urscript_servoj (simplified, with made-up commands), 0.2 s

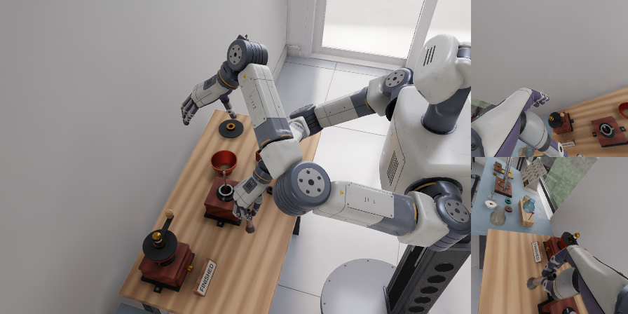R joints 50 16 -57 108 34 -86 33, 512 42 215, 0 0 -100, 82 57 0, 6, tips 16 36 124, 24 52 124, 6 61 125, -10 41 57, -22 41 51. L joints 111 5 -74 69 70 -98 60, 608 -48 545, 0 0 -100, -100 0 0, 96, tips 15 12 123, 21 -106 124, 4 -106 125, -13 -107 122, -28 -104 102. Torso joints 779. Base. Camera 444 772 1333, 9 -65 -76, -100 -7 -6
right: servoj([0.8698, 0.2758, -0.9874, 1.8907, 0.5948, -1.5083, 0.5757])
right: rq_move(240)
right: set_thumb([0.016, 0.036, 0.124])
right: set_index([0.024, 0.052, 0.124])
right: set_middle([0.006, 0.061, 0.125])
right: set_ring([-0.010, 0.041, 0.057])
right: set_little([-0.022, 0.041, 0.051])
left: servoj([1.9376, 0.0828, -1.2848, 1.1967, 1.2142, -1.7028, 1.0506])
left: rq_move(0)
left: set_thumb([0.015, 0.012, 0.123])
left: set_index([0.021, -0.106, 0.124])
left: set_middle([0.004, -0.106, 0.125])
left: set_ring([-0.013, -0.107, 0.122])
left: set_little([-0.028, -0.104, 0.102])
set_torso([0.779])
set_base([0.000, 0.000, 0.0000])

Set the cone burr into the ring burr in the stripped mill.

right: servoj([0.9123, 0.3446, -0.9017, 1.9017, 0.6717, -1.5493, 0.5497])
right: rq_move(255)
right: set_thumb([0.017, 0.051, 0.119])
right: set_index([0.022, 0.047, 0.122])
right: set_middle([0.006, 0.050, 0.120])
right: set_little([-0.021, 0.042, 0.051])
set_base([0.000, 0.000, -0.0002])
